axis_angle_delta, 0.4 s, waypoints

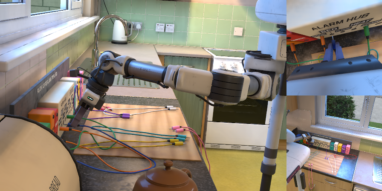R 859 121 64, 47 0 -88, -1 -100 0, 10. Base. Camera 705 1407 456, -4 -97 -22, -100 3 7

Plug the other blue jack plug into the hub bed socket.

position: 1.4 0.0 -0.4; rotation: 0.60 -0.80 -0.05 0.1; gripper: 0.0
base: 0.0 0.0 0.0
